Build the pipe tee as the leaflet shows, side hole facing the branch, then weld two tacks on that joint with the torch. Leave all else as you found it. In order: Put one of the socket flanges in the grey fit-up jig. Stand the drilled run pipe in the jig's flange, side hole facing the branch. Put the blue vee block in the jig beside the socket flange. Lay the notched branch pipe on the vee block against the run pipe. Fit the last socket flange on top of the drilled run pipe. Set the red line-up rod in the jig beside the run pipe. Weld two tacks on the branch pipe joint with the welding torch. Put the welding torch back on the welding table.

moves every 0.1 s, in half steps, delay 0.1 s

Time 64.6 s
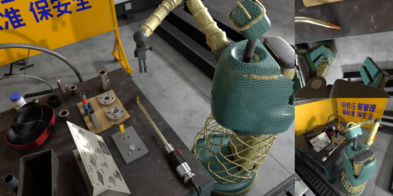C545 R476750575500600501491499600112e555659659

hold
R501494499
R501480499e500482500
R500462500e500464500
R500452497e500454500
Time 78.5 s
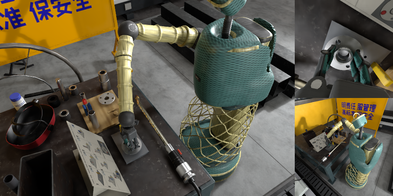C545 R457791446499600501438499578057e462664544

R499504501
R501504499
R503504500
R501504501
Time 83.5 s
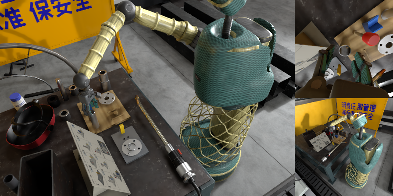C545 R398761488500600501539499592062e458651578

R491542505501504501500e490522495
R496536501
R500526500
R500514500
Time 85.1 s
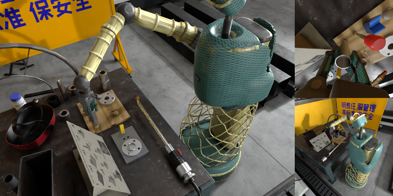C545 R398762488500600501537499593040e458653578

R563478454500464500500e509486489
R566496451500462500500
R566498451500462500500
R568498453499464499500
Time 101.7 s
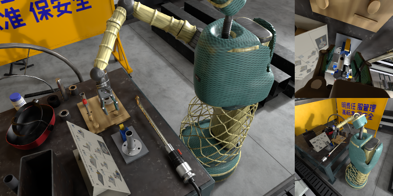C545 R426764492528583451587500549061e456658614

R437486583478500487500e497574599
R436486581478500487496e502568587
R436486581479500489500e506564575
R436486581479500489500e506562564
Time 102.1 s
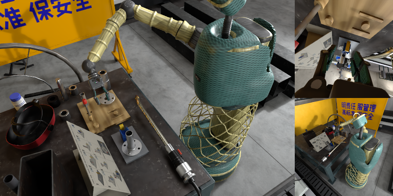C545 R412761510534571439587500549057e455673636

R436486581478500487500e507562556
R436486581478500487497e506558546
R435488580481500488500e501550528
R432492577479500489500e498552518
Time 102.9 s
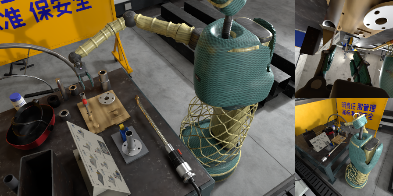C545 R381760545545541420587500549054e455698650

R431554522482500489500
R443550514488500492500
R460538506490500495500
R476524500495500497500
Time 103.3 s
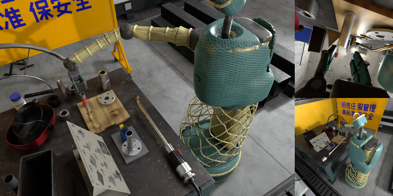C545 R366771551547528416587499549054e449714635

R489510497
R497502494500500500500
hold
hold
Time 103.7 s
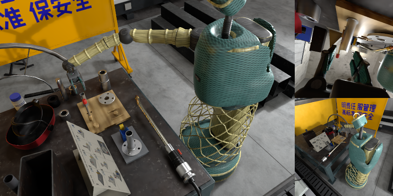C545 R364773551548526416587499549054e447720629

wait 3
R500498497
hold
hold
R503500497
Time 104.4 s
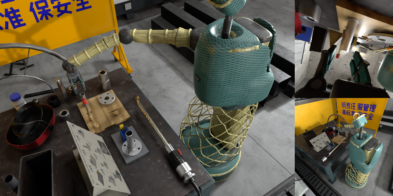C545 R364773550548526416587499549054e447720628

R504512496
R506526492
R508538485499498499500
R510542481
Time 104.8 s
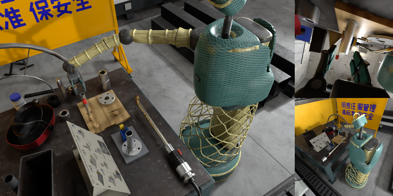C545 R364776549548526416587499549054e447721628

R511536477
R514524477
R515514478
R512510481
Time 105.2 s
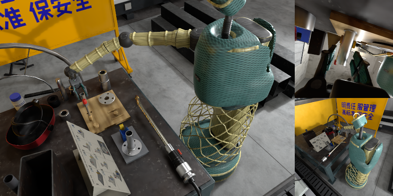C545 R367784545549525416587499550054e446725625

hold
hold
R501498499501500501460
R501498499500500500460
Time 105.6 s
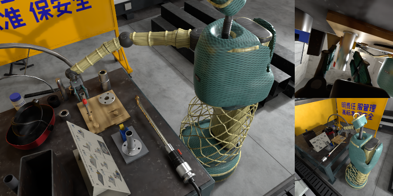C545 R368785543549525416587499550054e446725626

R501498499500500500460
R501500499500500500468
R501496499
R501480499e501496510
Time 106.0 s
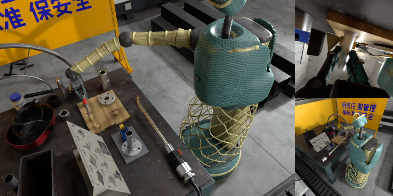C545 R368785542548525416587499550033e446725626

R501456499
R506426500501500501500
R511408501505500503500
R535406503512500508500
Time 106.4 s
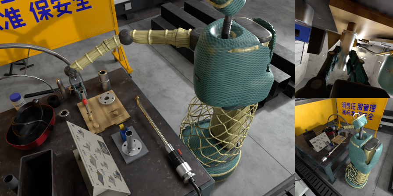C545 R368777542548526416587499550033e447720630

R559420506521498511500
R575438508527498516500e541408584
R581452503532500517500
R581466492532500517500
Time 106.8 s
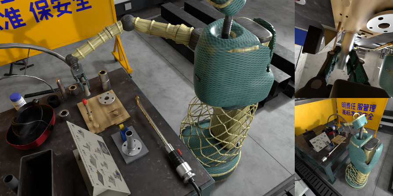C545 R379760543546542421587499550033e453700646

R579472475532498517500
R576480453532498517500e520424504
R572486436533500516500e511424479
R565492423530500516500e501426456
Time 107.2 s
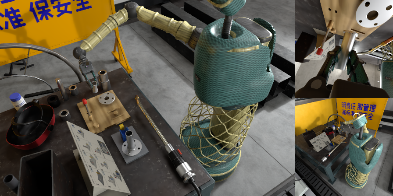C545 R396754538538565434587500550033e461682653

R561494416527498516500
R559496413526500514500
R557496411527500516500e499416409
R557496414527500516500e501418400
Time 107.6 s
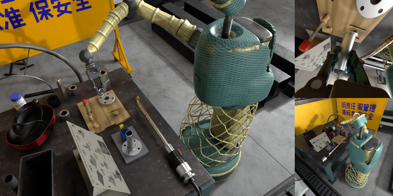C545 R410754521530581450587499550033e461665641

R557496414526500514500e508418389
R557496414526500514500e514418378
R557496414527500516500e521422368
R557494414527500516500e529426361
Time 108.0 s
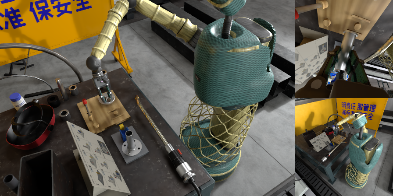C545 R423754502520593468587499549033e462647617

R559496413526500514500e539432355
R559496413526500514500e547440351
R557498414527500516500e552452351
R556502415526500517500e559464350
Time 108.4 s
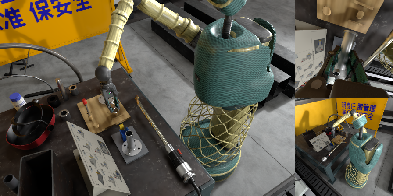C545 R435753483509599487587498549033e470632585

R554512417527500516500e562478348
R549534426527498516500e558498349
R539556438527498516500e552516357
R525570462522500513500e536530384
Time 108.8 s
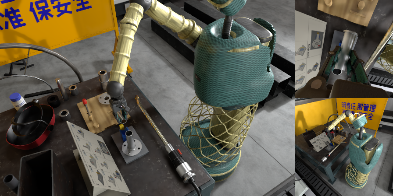C545 R447757466497600508587499549033e483628552

R512570481515500511500e522534413
R505556493509500508500e512530444
R503536497507500505500e508520464
R503516497e504510483
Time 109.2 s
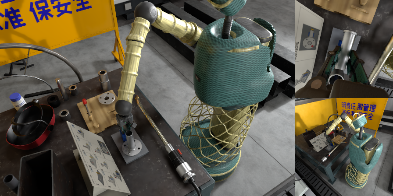C545 R450772460489597521587499549033e489635532

hold
hold
hold
hold
